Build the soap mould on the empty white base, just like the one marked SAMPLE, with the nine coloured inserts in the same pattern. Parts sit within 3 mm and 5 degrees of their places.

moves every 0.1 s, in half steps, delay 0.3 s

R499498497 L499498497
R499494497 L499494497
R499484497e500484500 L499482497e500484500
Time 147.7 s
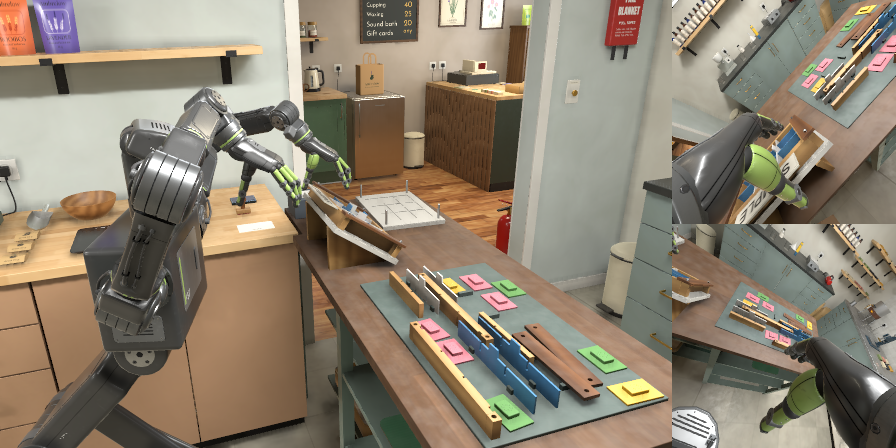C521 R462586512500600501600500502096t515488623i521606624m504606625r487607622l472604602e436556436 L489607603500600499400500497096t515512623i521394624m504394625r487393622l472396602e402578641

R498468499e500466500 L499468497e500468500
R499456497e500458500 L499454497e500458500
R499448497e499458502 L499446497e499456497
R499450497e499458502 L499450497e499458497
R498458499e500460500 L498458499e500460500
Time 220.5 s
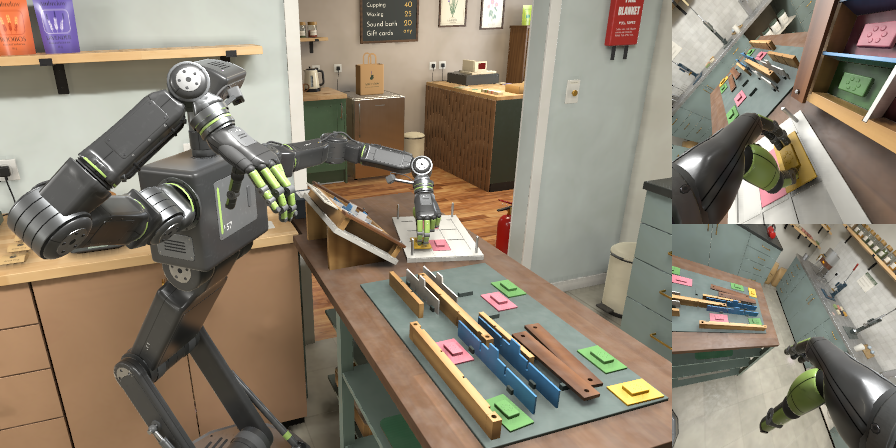C521 R466571458501600501591500459096t515488623i521606624m504606625r487607622l472604602e391567434 L561659627500600499497501600035t515479624i523429625m506429625r489457556l478458551e494597671

L497506501
L497504501
L498502499
hold
hold
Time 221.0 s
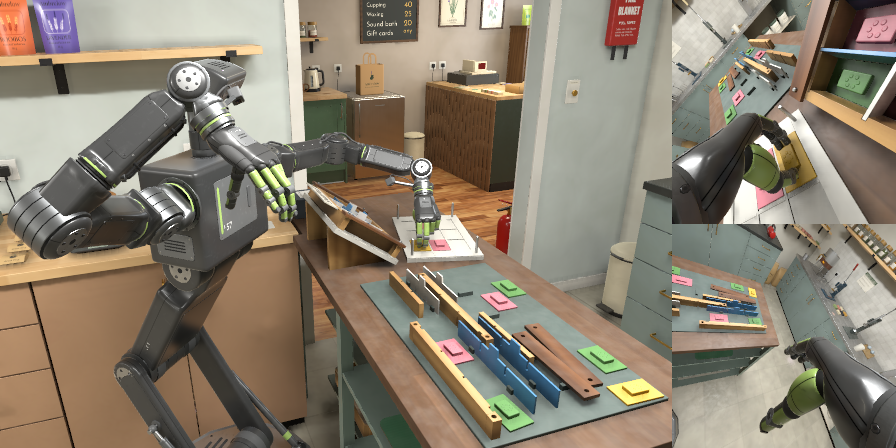C521 R466571458501600501591500459096t515488623i521606624m504606625r487607622l472604602e391567434 L561661627500600499497501600035t515479624i523429625m506429626r489457556l478458551e494597671

hold
Lt500492499i500504500m500504499
Lt500499500i500499500m500501500
Lt500502500i500498500m500498500
L497498501t500504500i500496500m500496500
Lt500507500i500493500m500491500r500501502l500501501
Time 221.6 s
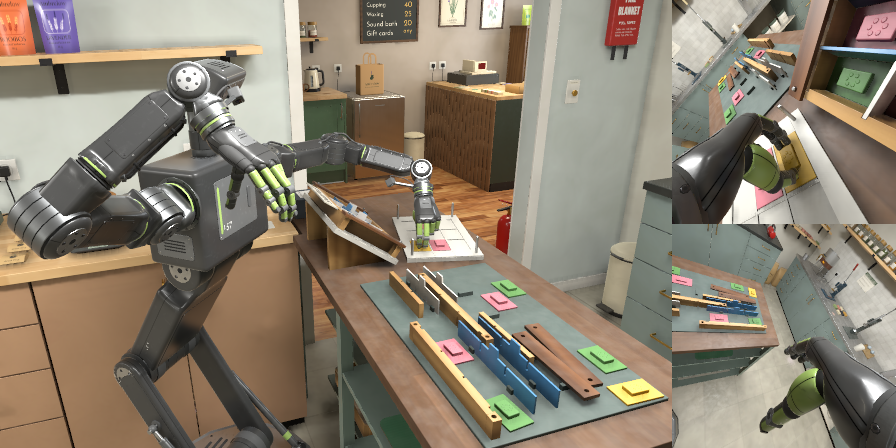C521 R466571458501600501591500459096t515488623i521606624m504606625r487607622l472604602e391567434 L561662627500600499497501600036t515480625i524429626m506429626r489457556l478458551e494597671

Lm500493500r501503503l501502505
Lr500502506l500501503
Lt500500499m500498500r500501504l501501505
Lt500499500r500500503l501501504
Lr500500502
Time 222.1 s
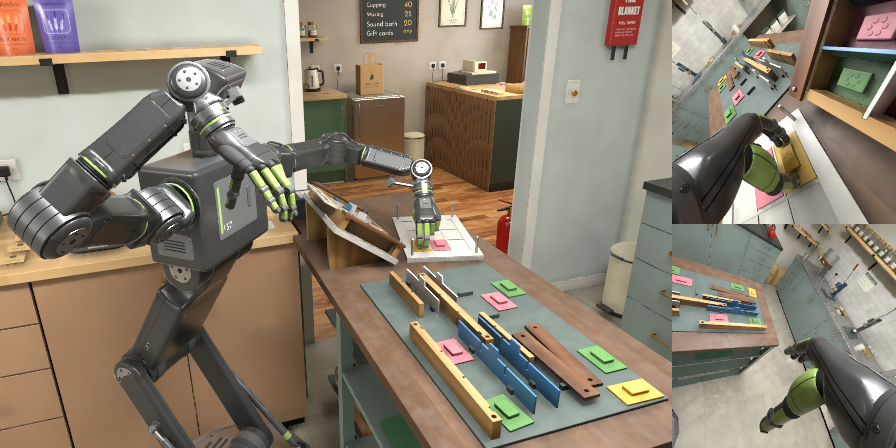C521 R466571458500600501591500459096t515488623i521606624m504606625r487607622l472604602e391567434 L561662627500600499497501600051t515487625i523421626m506421626r490460559l478460554e494597671

Lt500499500r500500502l500501502
Lr500500502
Lr500500502
L498490499t500501500i500499500m500499499
L498476496t500501500r500500501
L497460479
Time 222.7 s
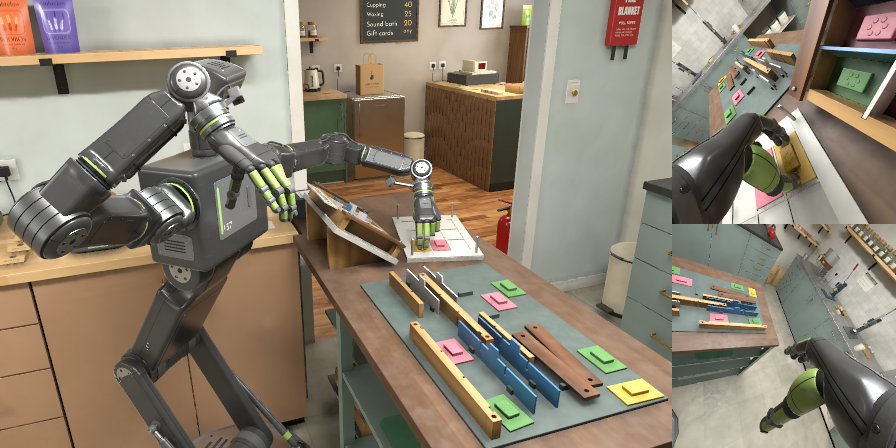C521 R466571458500600501591500459096t515488623i521606624m504606625r487607622l472604602e391567434 L561662627500600499497501600050t515486624i523421626m506420626r490460565l478461559e494597671

L496448452500498500500m500500501
L496448426500496500500m500501501
L498458405500494500500
L496472394500492500500
L495480391500492500500e533494472
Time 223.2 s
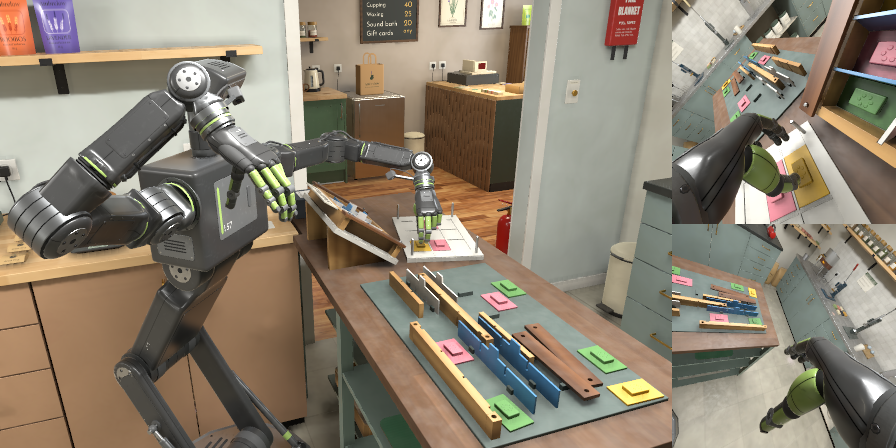C521 R466571458501600501591500459096t515488623i521606624m504606625r487607622l472604602e391567434 L561652618500600499495501600052t515487624i524420626m506419625r490460565l478461559e495596670

L495488391500494500500e539492463
L495492391499494497500e539496459
L495496391499494497500e540498454
L495498391500494500500
L495498391500492500500
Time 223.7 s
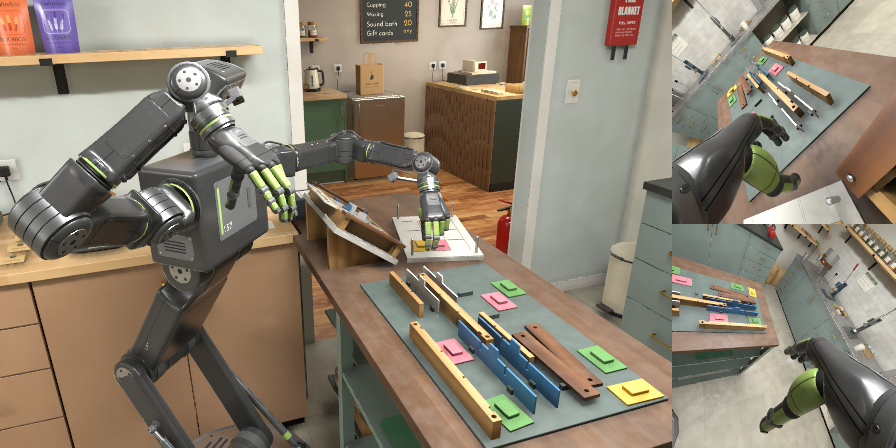C521 R466571458500600501591500459096t515488623i521606624m504606625r487607622l472604602e391567434 L560647588500600500489500599052t515487624i524420626m506420626r490460566l478461559e504595662

L497498392498492499500
L495498391498494499500e539496430
L494498393498494499500e538490424
L496496394498494499500
L496498394500492500500
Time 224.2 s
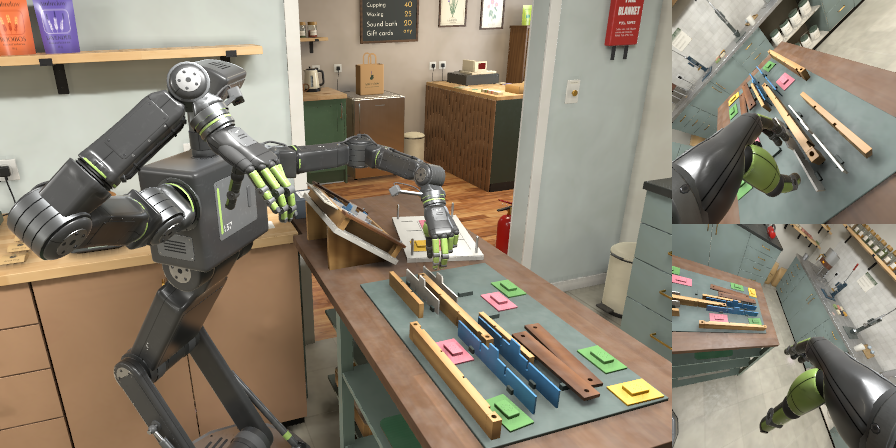C521 R466571458501600501591500459096t515488623i521606624m504606625r487607622l472604602e391567434 L560648558499600500482500598052t515487624i524420626m506420626r490460566l478461559e516594644

L495496391498492499500
L495500391499494497500e521496406
L496502394498494499500e511494400
L496502394498494499500
L495506396500492500500
